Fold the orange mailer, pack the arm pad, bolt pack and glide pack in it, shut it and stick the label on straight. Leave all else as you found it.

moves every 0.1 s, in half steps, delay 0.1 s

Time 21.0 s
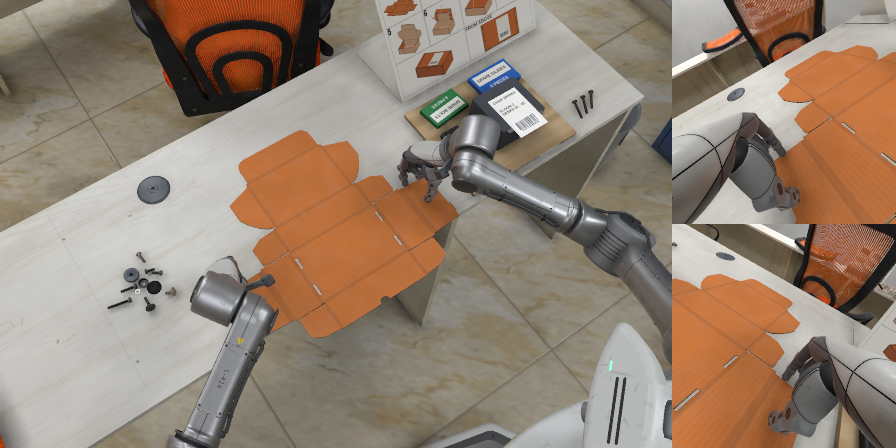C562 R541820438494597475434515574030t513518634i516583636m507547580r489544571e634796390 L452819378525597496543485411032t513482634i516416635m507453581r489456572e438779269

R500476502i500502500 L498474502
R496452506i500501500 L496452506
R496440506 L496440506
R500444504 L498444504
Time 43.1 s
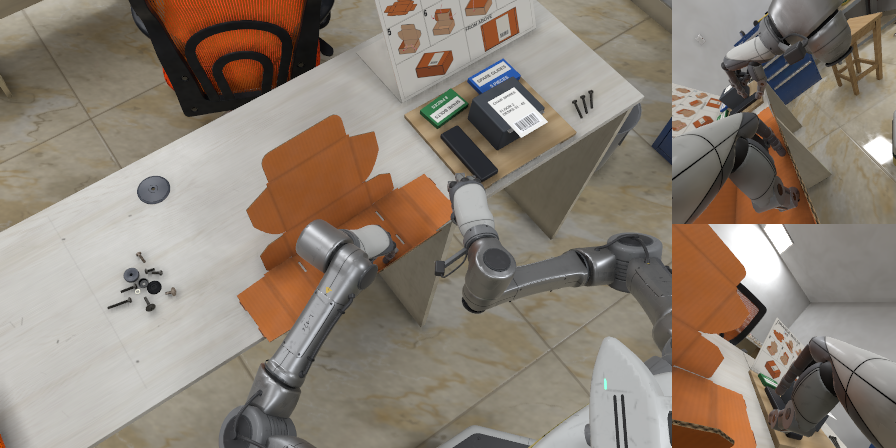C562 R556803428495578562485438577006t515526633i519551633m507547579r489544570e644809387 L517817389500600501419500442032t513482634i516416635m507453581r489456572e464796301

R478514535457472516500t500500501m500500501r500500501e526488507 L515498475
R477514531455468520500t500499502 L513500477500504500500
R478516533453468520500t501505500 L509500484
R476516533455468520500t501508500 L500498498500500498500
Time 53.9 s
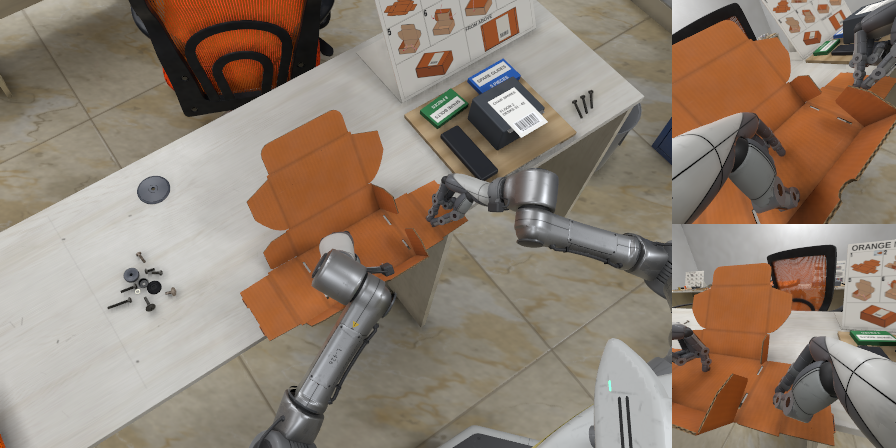C562 R549816419446579471449497586000t517541633i519553635m507548571r489546563e667809381 L505820391518598498522495403032t513482634i516415636m507453581r489456572e473811294

Rm500500502
Ri500502500m500500502r500499501 Li500499500
Rr500499501
hold
R496500498t501503499
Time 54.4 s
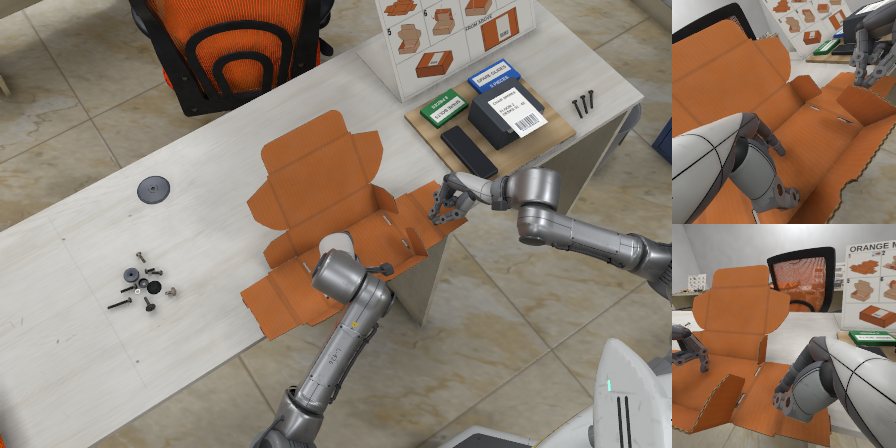C562 R549816419445579471449497586000t517541633i519553635m507548573r489544565e667809380 L505820391518598498522494403032t513482634i516416635m507453581r489456572e473811294

Li500500501
hold
hold
R508498502t500500499i500505501m500500501r500500501
R520498505t498489501i498518504m500499503r500500503
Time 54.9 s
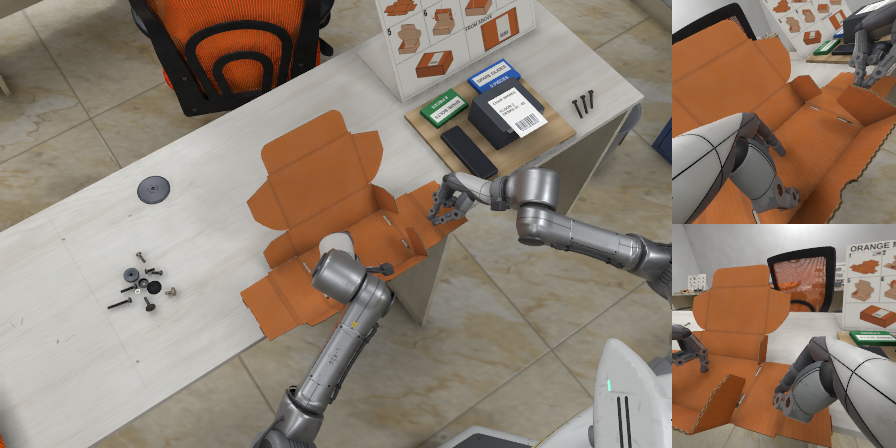C562 R549816419445579471449497586000t517540633i519553635m507548573r489544565e667809380 L505820391518598498522495403032t513482634i516416636m507453581r489456572e473811294

R539498510498500498500t496477501i497530503m500499506r500499505
R553498513496500498500t496476500i498530500m500500506r500499505
R559500511496498498500t498485500
R560502507496498500500 Li501500500
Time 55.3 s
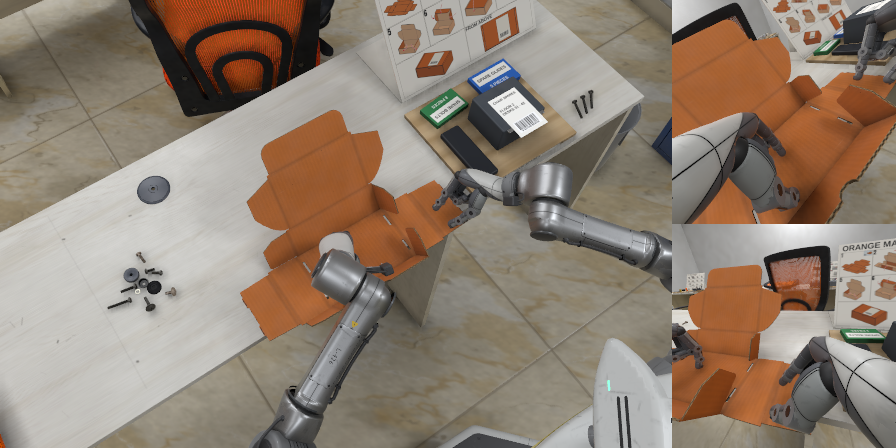C562 R558815421446579470449498586030t513518633i517581638m507547580r489543570e677805379 L505820391518598498522495403032t513482634i516416636m507453581r489456572e473811294

R564508499496498504500t500499500i499502498
R562516491494496506500t500501500 Li500501500
R551524488494496506500i499498500 Li500501501
R541526488496496504500t500502500i500499500
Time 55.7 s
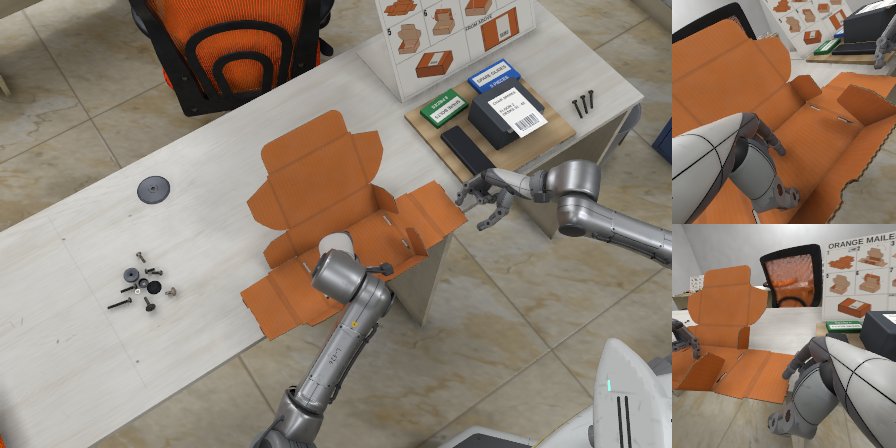C562 R572818421444576466447500585034t513516633i516585635m507547580r489543571e690801372 L505820391518598498522494403032t513482634i516416635m507453581r489456572e473811294

R526524493498498502500
R510520496
R502512498
Rt500501501i500499500 Li500502500
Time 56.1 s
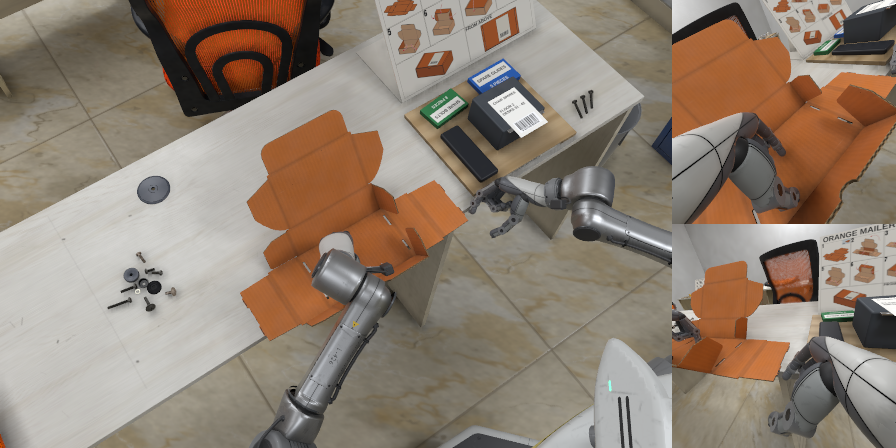C562 R577823419443574464446500584033t513517633i516585636m507547580r489543571e693801369 L505820391518598498522494403032t513482634i516416636m507453581r489456572e473811294

hold
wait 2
Li500502501
hold
R494504496 L502518496
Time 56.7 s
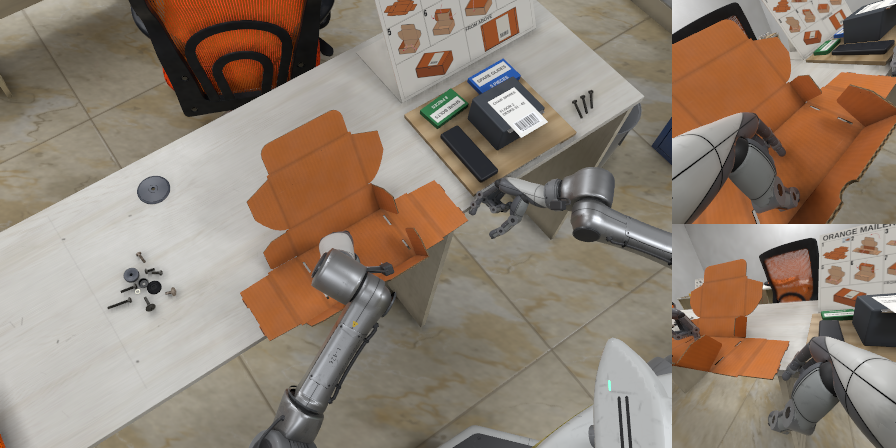C562 R577823419443574464446500584031t513518634i516584636m507547580r489543571e693801369 L505820391518598498522495403032t513482634i516416636m507453581r489456572e473811294

R490508492 L502520498
R488510493 L500520500
R486510493 L500520500
R484506491
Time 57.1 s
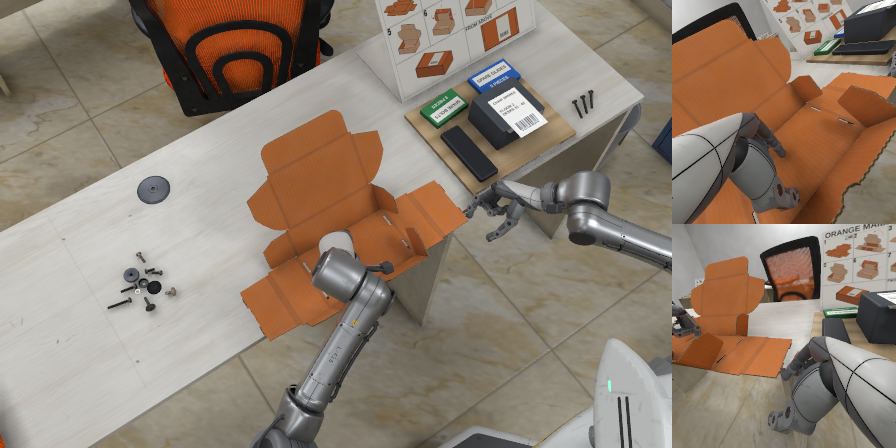C562 R574825418444574464446500584031t513518634i516584636m507547580r489543571e691803369 L505820392518598498522494403030t513482634i516419635m507453581r489456572e473810295

R482498491 Li501498500
R475486489500496500500 Li501497500
R471474487502492498500 L502518496
R471456483502488496500 Li500496501
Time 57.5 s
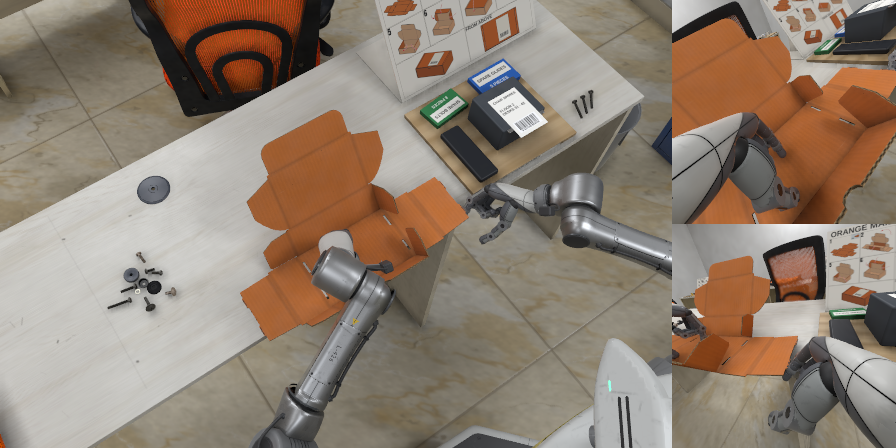C562 R570823416445575463444500583031t513518634i516583635m507547580r489543571e688804371 L504820392518598498522494403030t513482634i516420635m507453581r489456572e473810295

R471442485504484496500
R467440482504482496500 Li500494502
R461444478504482496500
R455448474504484496500i501500500 Li500493501
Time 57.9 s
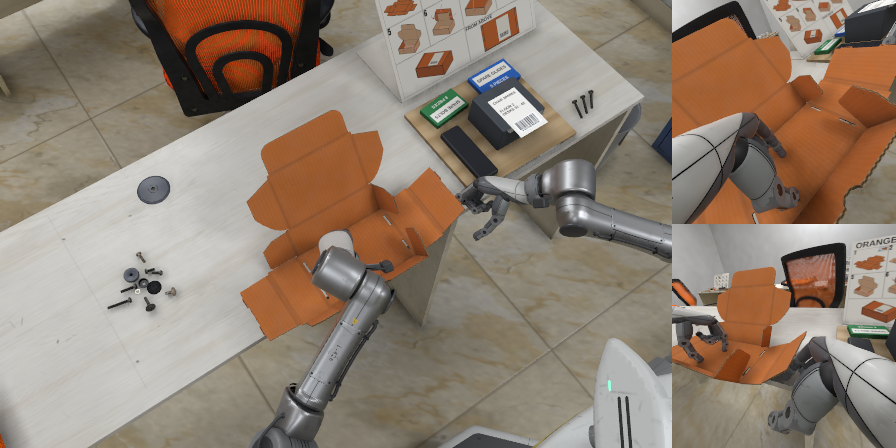C562 R563811412452577459435499576031t513518634i516583636m507547580r489543571e683797381 L504820392518598498522494403030t513482634i516419635m507453581r489456572e473810295

R453452472504486496500
R451454470508490498500 Li501492501
R450456468510494498500
R446464465508496498500 Li500491501
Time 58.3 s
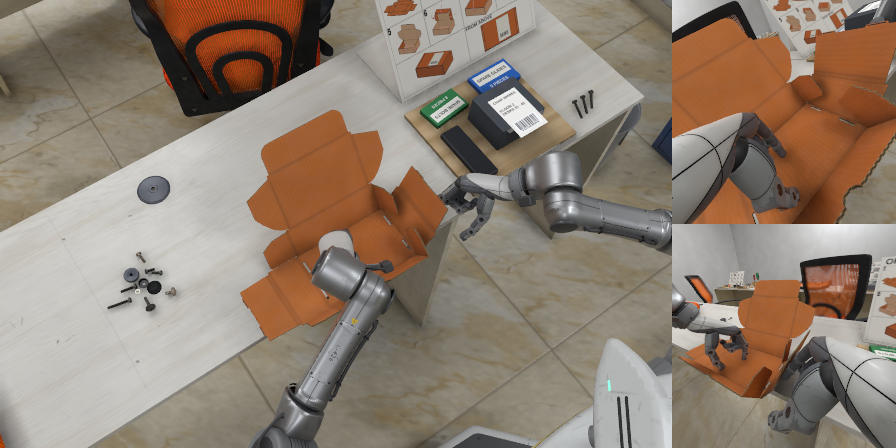C562 R553801405457581460429497571031t513518634i516583635m507547580r489543571e673795389 L504820392518598498522494403030t513482634i517419635m507453581r489456572e473810295

R446472465508498496500
R455482470506500496500 Li500491501
R469490479504500498500 Li500490501
R496498496i500501500
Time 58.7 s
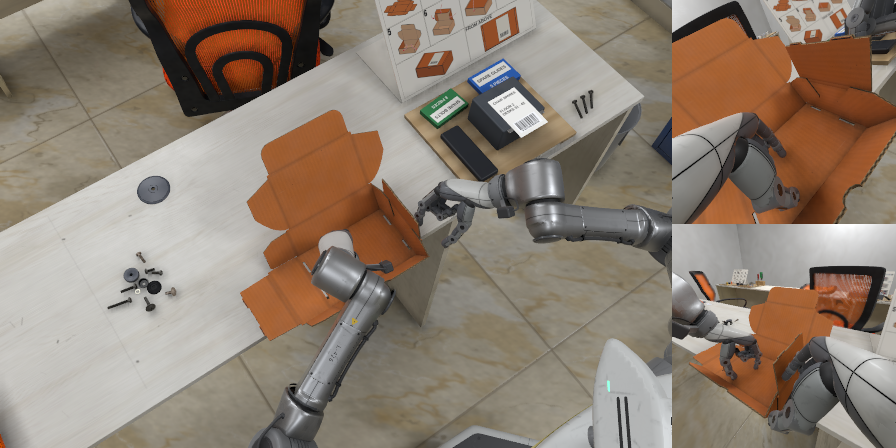C562 R544797400459584463429496570031t513518634i516583635m507547580r489543571e662795393 L504820392518598498522494403030t513482634i516419635m507453581r489456572e473810295

R521504513 Li500489501
R543516528498500502500
R556524535496500502500 Li500488501
R560532537496500504500
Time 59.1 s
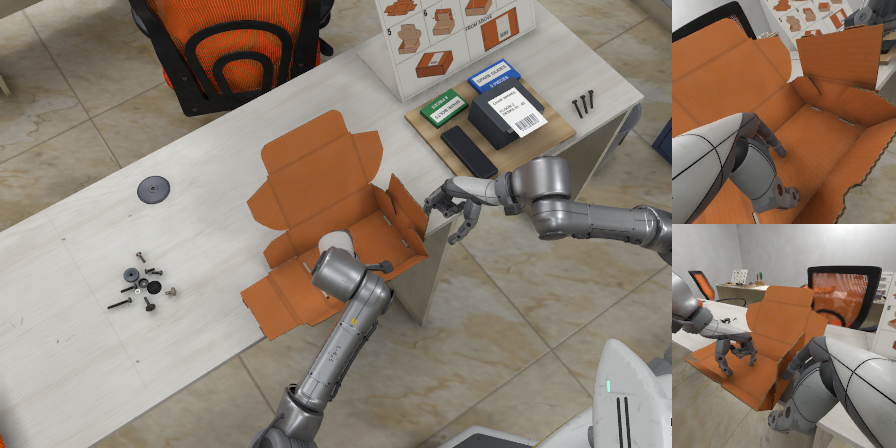C562 R552800405459583462429496570031t513518634i516584635m507547580r489543571e671794390 L504820392518598498522494403030t513482634i516418635m507453581r489456572e473810295

R558536537496500504500
R558524537496500502500 Li500487501
R556508535
R547498530
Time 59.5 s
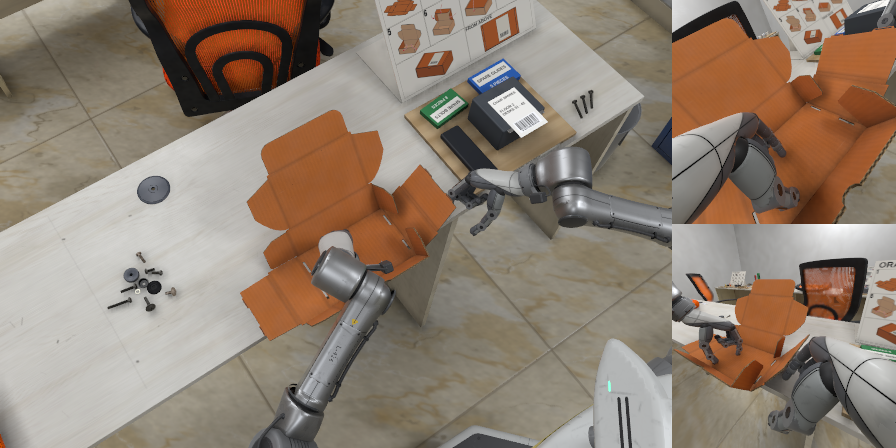C562 R564805413457581460429496570031t513518634i516584635m507547580r489543571e684791385 L504820392518598498522494403031t513482634i516418635m507453581r489456572e473810295

R535492522500500500500 Li500486501
R517494511
hold
Li500486501
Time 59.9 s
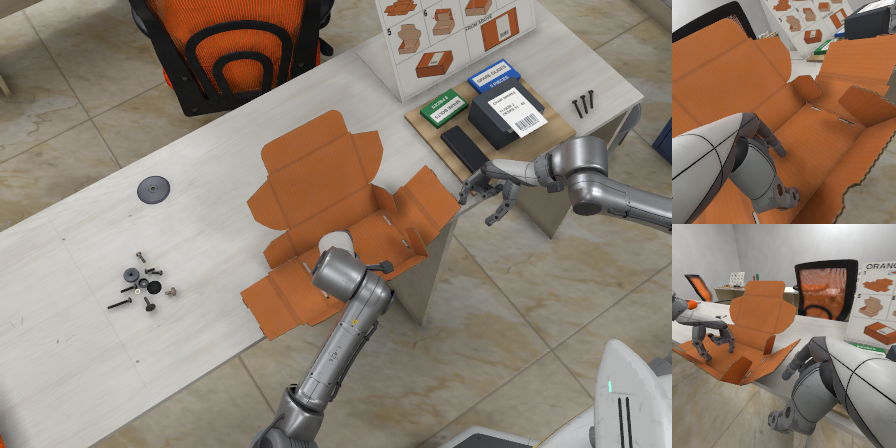C562 R569804416457581460429496570031t513518634i516584635m507547580r489543571e688788384 L505820392518598498522494403031t513482634i516418635m507453581r489456572e473810295

Li500485501
R500496500 Lt500498500i499494501
R508480508 Lt501495500i500503500
R513460513504500496500 Li500505500
R496434508508500492500 Lt500496500i500505500
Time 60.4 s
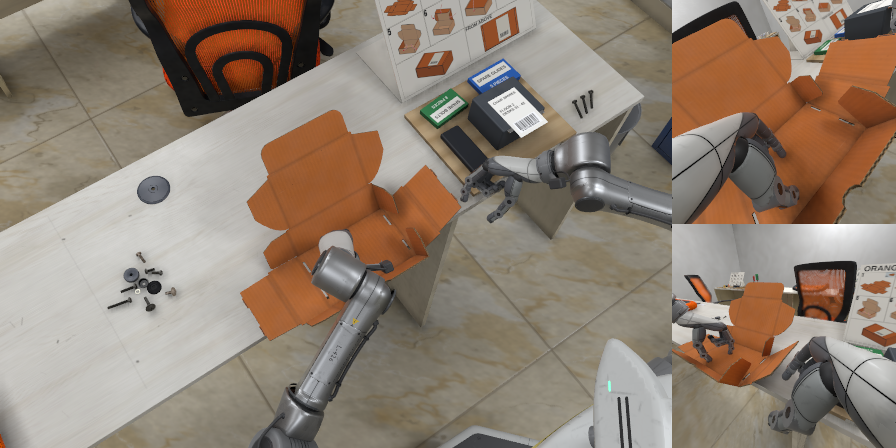C562 R571800418457582461429496570031t513518634i516584635m507547580r489543571e689784385 L505820392518598498522494403026t514478634i516420635m507453581r489456572e473810295

R468416496511500485500 Lt500497500
R429430481513502479500i500499500 Lt500497500i500504500
R398456469515504477500 L502516492t501497500
R382482456515500477500 L498502490t501496500
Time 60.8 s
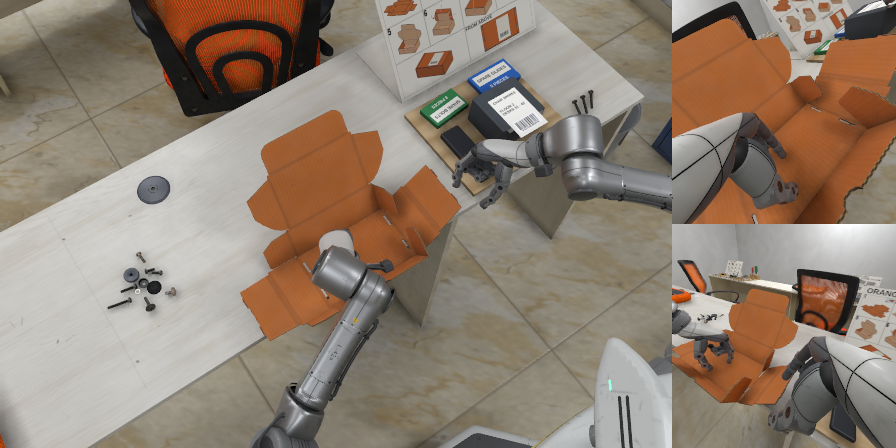C562 R557786415469590469430500571031t513518634i516583635m507547580r489543571e672776399 L505820392518598498522494403022t514475634i516421635m507453580r489456572e473810295

R379500450513498477500 L489486486494500496500
R381510446513496477500 L467464480498496494500t501497500i501505500
R387518443513494479500 L445448473502492490500t500497500i500504500
R401542449513492481500 L422456462505488486500t500497500i500504500
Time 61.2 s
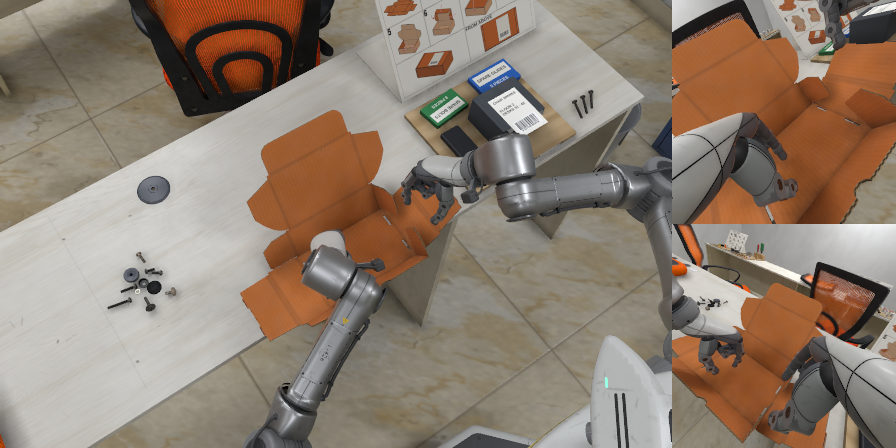C562 R533789404486596477428506569031t513518634i516583635m507547580r489543571e640774408 L498814388522598498524492403016t515471634i516425635m507453580r489456572e469808293

R420568460511490483500 L402472457507482482500t501497500i500504500
R441594475508488490500 L394484459509478484500t500497500i500504500
R459608488504488496500 L394490467513474487500t500497500i500504500
R478596499500490500500 L397498479518466497500t500497500i500505500
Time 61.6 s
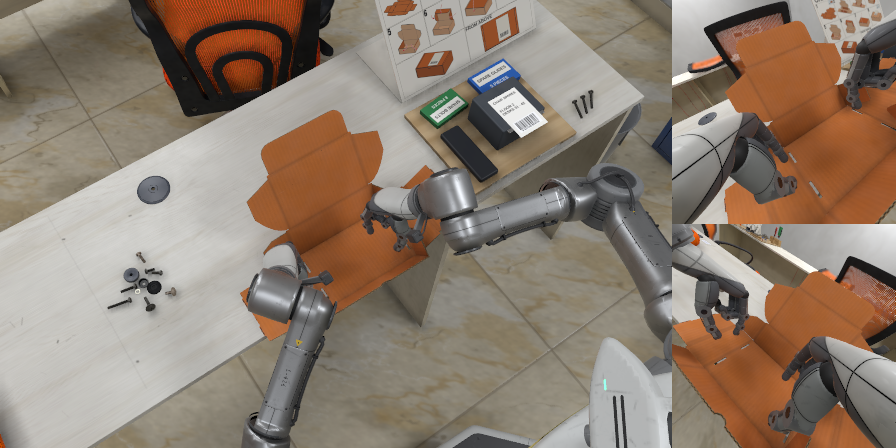C562 R518807399497598482423509563031t513518634i516583635m507547580r489543571e625781405 L476809381533594510539496408010t516467634i517430635m507453580r489456572e463809278

R492572504498492502500 L402506495520462503500t500497500i500505500
R500540506 L419516518518466499500t500497500i500505500
L436528541512476489500t501497500i501505500
L455538562503492474500t501497500i501505500
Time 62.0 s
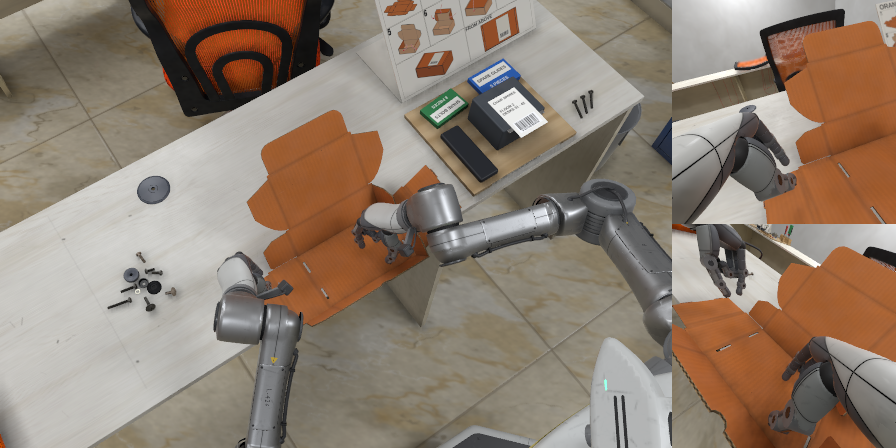C562 R517817399497598482421509560031t513518634i516583635m507547580r489543571e625786403 L457813385532590528559504420003t516464634i517436636m507453581r489456572e465812273

L474542573496506462500t501497500i501505500
L487532561494510466500t500497500i500505500
L496518542495508478500t500497500i500505500
L503506520498504490500t500497501i500505500
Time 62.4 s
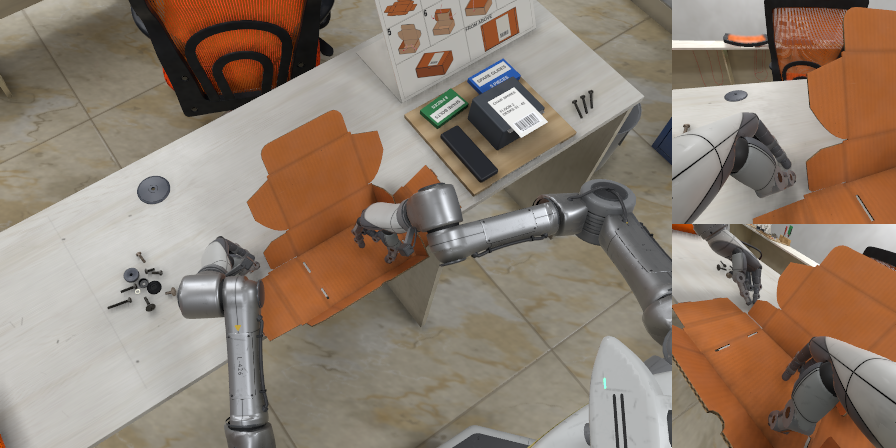C562 R517817400497598481421509561031t513518634i516583635m507547580r489543571e625787403 L453820397555581522554487417000t517460634i518442636m507453581r489456572e465808285

L504500506t501496500
Lt501496500
Lt501495499i501504499
Lt501494498i501505498m500500497r500500497
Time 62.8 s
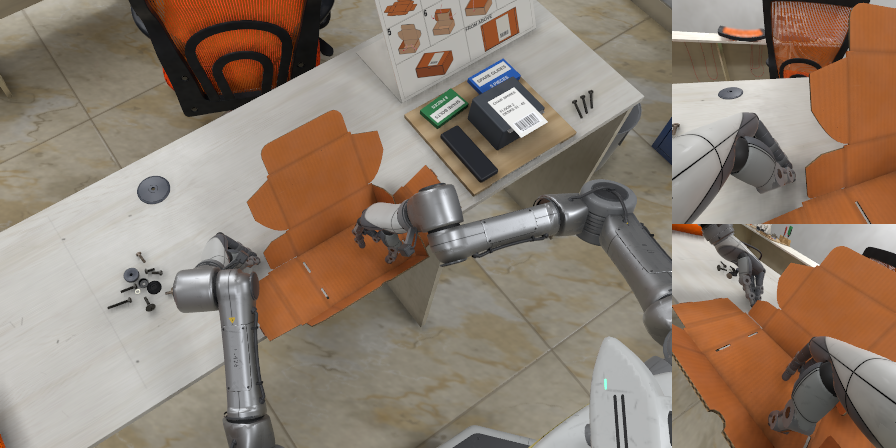C562 R517817399497598481421509561031t513518634i516583635m507547580r489543571e626787403 L453820398556580522553486417000t517458635i518445635m507453581r489456572e465807286

Li501504499
L502498500m500500496r500500497
R504498500 Lm500500497r500500497
L504498500m500500497r500499497
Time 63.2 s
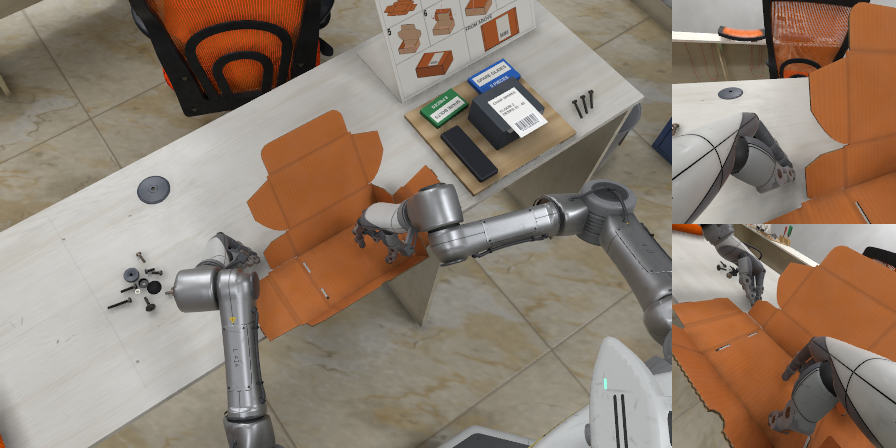C562 R517817400497598481421509561031t513518634i516583635m507547580r489543571e626787403 L453820398555580522553486417000t517457634i518445636m507453576r489456568e465807286

L504498500m500500498
hold
R502498498 Lt501496499m500500499
R502500498 L506500502
R502506498 L514504507
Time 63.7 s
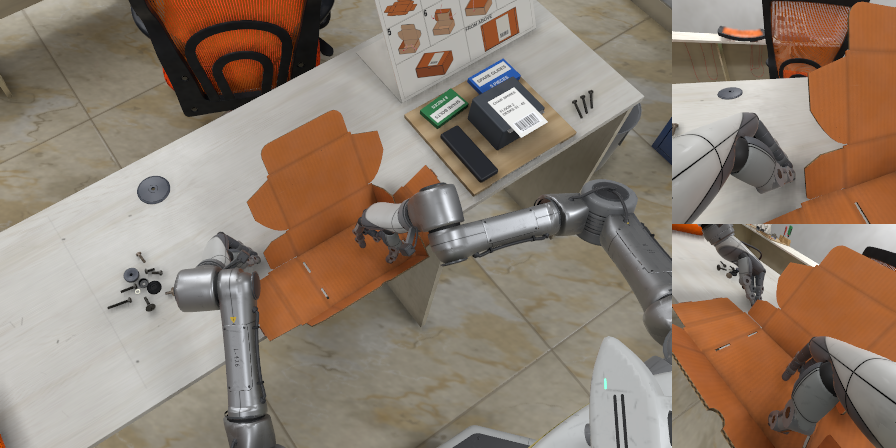C562 R517817399497598481421509561031t513518634i516583635m507547580r489543571e626787403 L454820398555580522553486417000t517458634i519445636m507453574r489455566e465807286

R502514500 L525508513
R502520500 L535512516i501503499
R502520500 L536506508
R502518498i500501500 L530500493t501496498i500502499
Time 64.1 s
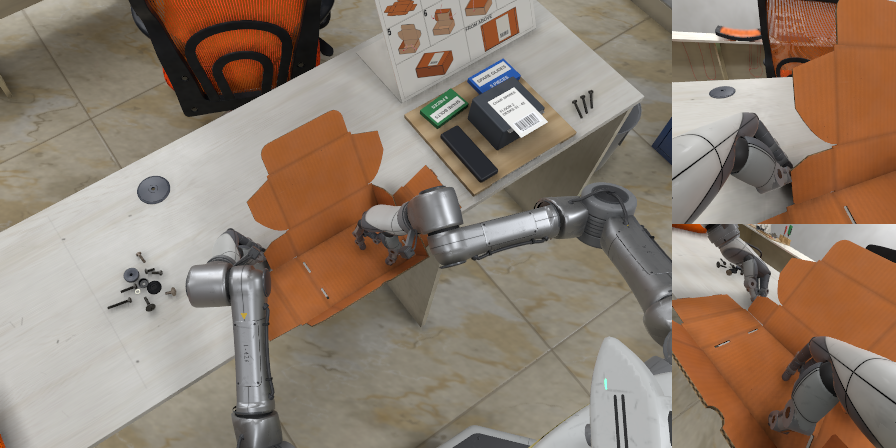C562 R517820400496598482421508561030t513518634i516582635m507547580r489543571e626788402 L460821401555580522553486417000t517458635i519445636m507453574r489455566e468809288

R502520498498500500500 L525490479502500502500t503483493i502516493
L525480471502500504500t506471486i505530484m500500499r500500499
Ri500504501 L529476471502502506500t507465482i507536479m500500497r500499497
L533474474504502506500m500500497
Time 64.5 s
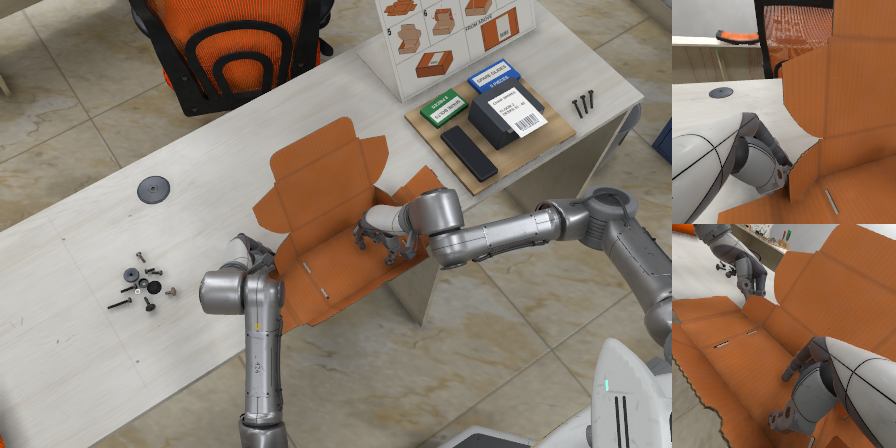C562 R517820400494598483421506561030t513518634i517581634m507547580r489543571e627789401 L465818396553582524554489416000t518456633i519446635m507453572r489455564e469812283

Ri499505502 L537478480504500506500t504465482m500500497r500499497
Ri499506502 L539480484502500506500t505465482m500499497r500499497
L543484488502502506500t506473487i506528485m500500497
Ri500507501 L546488496504502506500t504481491i504520490m500499497r500499497
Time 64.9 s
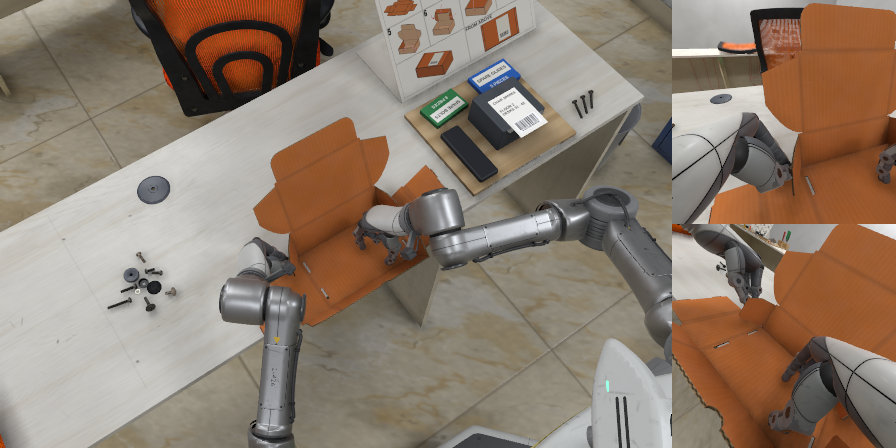C562 R517820400494598483421506561030t513518634i516581635m507547580r489543571e627789401 L474814392549583526554495416000t518455634i518446635m507452568r489454561e471815281

L546492506504500504500t502490495i503511495m500499497
Ri500508501 L547498512504500504500t500499498i501502499m500499497r500499498
L545504516506502504500t500500499i500501500m500500501r500500501
Ri499509501 L539508522506502504500t500500499m500501504r500501503
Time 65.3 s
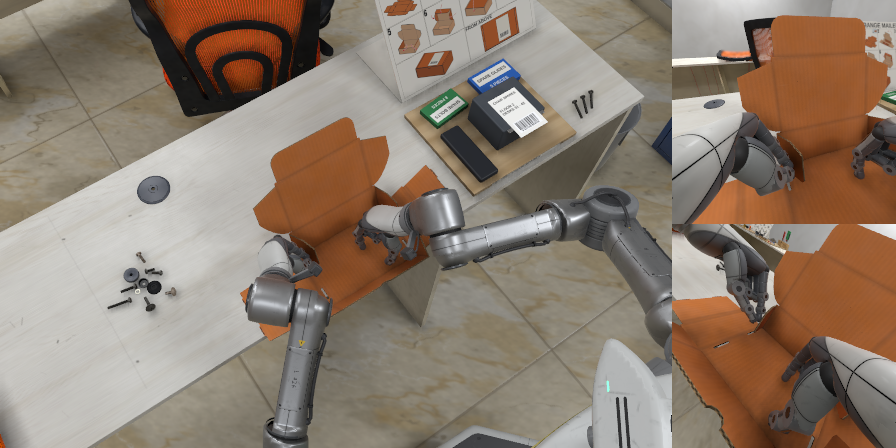C562 R517820400494598483421506561030t513518634i516581635m507547580r489543571e627789401 L483813394546584529554500416000t517457633i519444636m507451565r489453559e475818282

L529514529504500504500m500501506r500502505
Ri499510501 L520518535504500502500m500501505r500502504
L510518534r500501503
Ri499511501 L503514528m500500502
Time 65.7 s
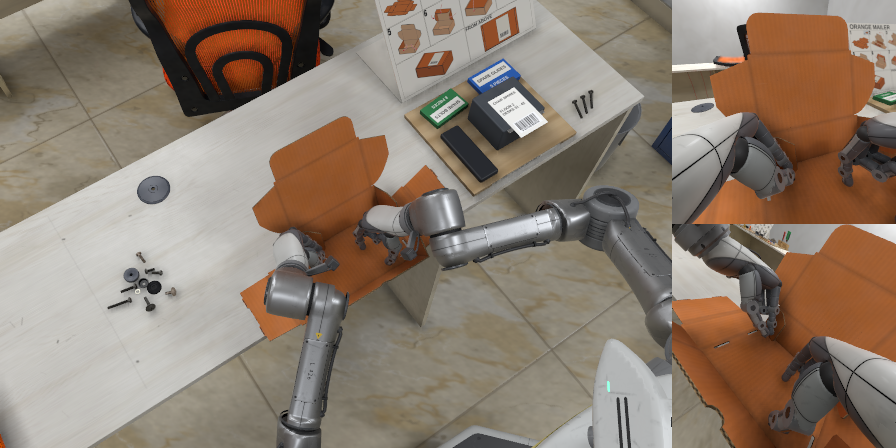C562 R517820400494598483421506561030t513518634i516581635m507547580r489543571e627789401 L488817401545584531553503415000t517459633i519445636m507453572r489455564e479820286

L498504506r500500501
L493488478
Ri499512501 L480480459498498498500
L468478454494500496500t500497499
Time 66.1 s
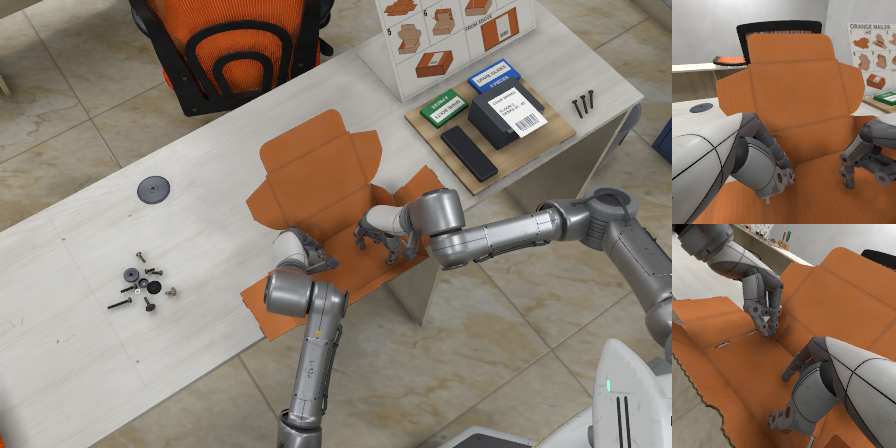C562 R517820400494598483421505561030t513518634i516582635m507547580r489543571e627789401 L486815398545584531554502416000t517459633i519445636m507452573r489455565e478820284

Ri500512501 L458484460492500496500i500502499
Ri500513501 L451490472492500494500
L457498474
Ri499513500 L472502465500498498500t501497500
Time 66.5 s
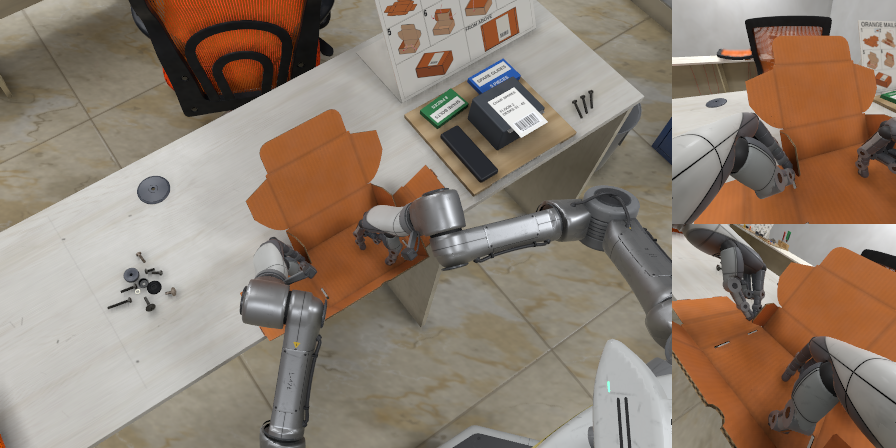C562 R517820400494598483421505561030t513518634i517581636m507547580r489543571e627789401 L477813390548584527554497416000t517458633i518445635m507452573r489455565e472817279

R502520498496500494500i499514500 L479508445504494498500t499506501i500497501m500501507r500502507
L478512423508492498500t500503501
Ri499515500 L481512431506492498500t500501501i500498501r500501505
L490506466i499500500
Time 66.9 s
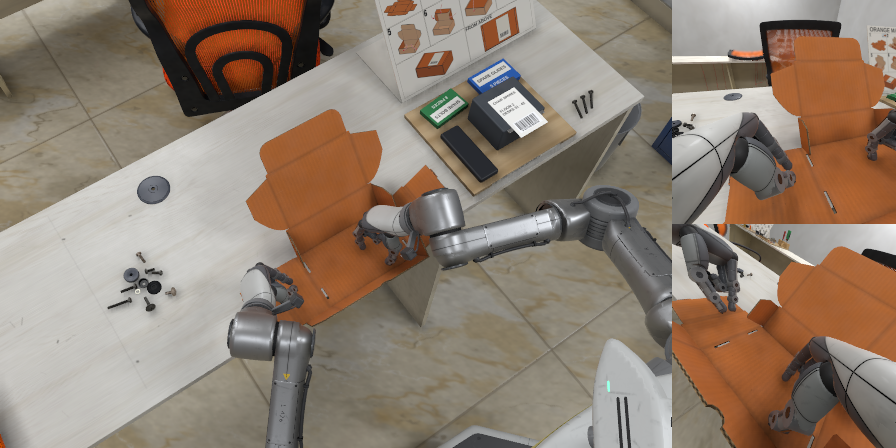C562 R517820400494598483421506561030t513518634i516582635m507547580r489543571e627789402 L472815377547582533558500419000t517461634i518442636m507453580r489457571e473821264

Lt501498500
Lt501497500i500502499
hold
Ri499515501 Lt500497500
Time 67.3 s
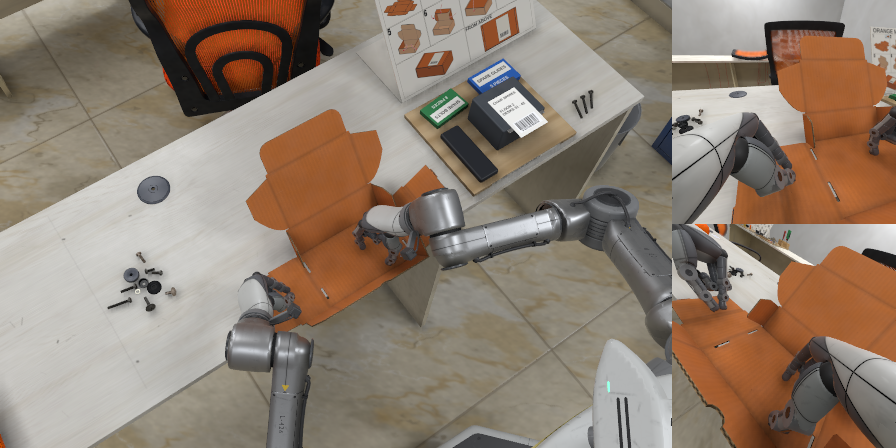C562 R517820400494598483421506561030t513518634i516582635m507547580r489543571e627789402 L472815376547582533559499419000t517459634i518444635m507453580r489457571e473821264

Ri499516501 Lt500497500
L500500500t501496500i500501500
Lt500495498i501506498
Ri500516501 Lt502481492i504521491m500500497r500499497
Ri500517501 Lt503476489i505526488r500500497
Lt501485495i503516494m500500496r500500497
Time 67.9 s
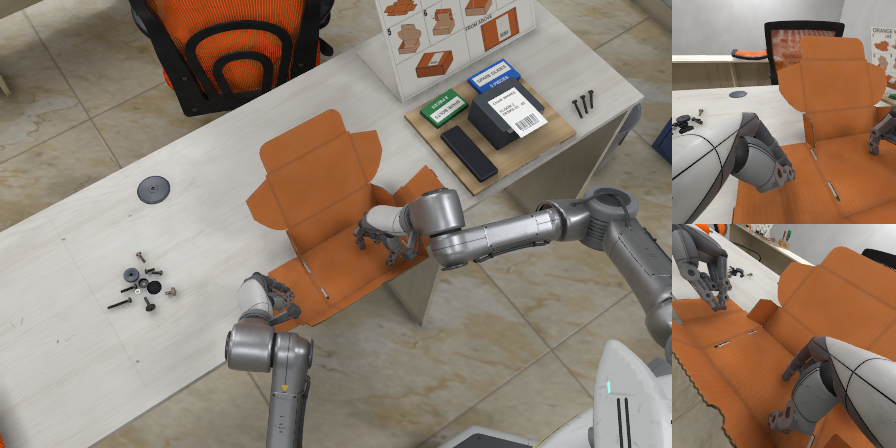C562 R517820400494598483421506561030t513518634i516582635m507547580r489543571e627789402 L472815376547582533558499419000t518456634i518445635m507453578r489456570e473821264

R502520498 L500502494t501495498i501506498m500500497r500500497
L506504464498498500500t500499499i500502499m500500497r500500497
Ri499518500 L515506429496494498500m500500497r500500497
L526508413494494498500m500500497r500499498
